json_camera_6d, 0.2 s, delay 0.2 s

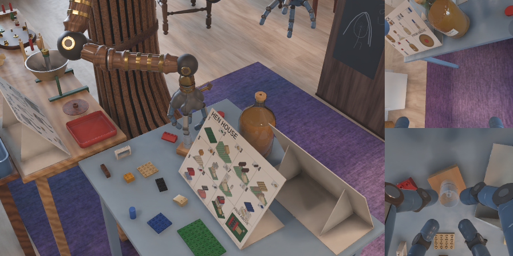R -17 -8 1730, 1 76 65, -12 64 -76, 48, tips 0 -34 179, 34 0 179, 0 34 179, -34 0 179. L 409 -453 1877, -22 96 -18, -93 -15 34, 195, tips 0 110 179, 110 0 179, 0 -110 179, -110 0 179. Base. Camera 1257, 0 -76 -65
{"right": {"position": [-0.017, -0.008, 1.730], "rotation": [0.993, 0.067, -0.095, -0.116, 0.642, -0.758], "gripper": 0.048, "thumb": [0.000, -0.034, 0.179], "index": [0.034, 0.000, 0.179], "middle": [0.000, 0.034, 0.179], "ring": [-0.034, 0.000, 0.179]}, "left": {"position": [0.409, -0.453, 1.877], "rotation": [-0.296, -0.241, -0.924, -0.930, -0.147, 0.336], "gripper": 0.195, "thumb": [0.000, 0.110, 0.179], "index": [0.110, 0.000, 0.179], "middle": [0.000, -0.110, 0.179], "ring": [-0.110, 0.000, 0.179]}, "base": [0.000, 0.000, 0.000]}

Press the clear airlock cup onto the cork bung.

{"right": {"position": [-0.019, 0.002, 1.734], "rotation": [0.992, 0.080, -0.095, -0.124, 0.641, -0.757], "gripper": 0.048, "thumb": [0.000, -0.034, 0.178], "index": [0.034, 0.000, 0.179], "middle": [0.000, 0.033, 0.178], "ring": [-0.034, 0.000, 0.179]}, "left": {"position": [0.409, -0.453, 1.877], "rotation": [-0.296, -0.243, -0.924, -0.930, -0.148, 0.336], "gripper": 0.195, "thumb": [0.000, 0.110, 0.179], "index": [0.110, 0.000, 0.179], "middle": [0.000, -0.110, 0.179], "ring": [-0.110, 0.000, 0.179]}, "base": [0.000, 0.000, 0.000]}
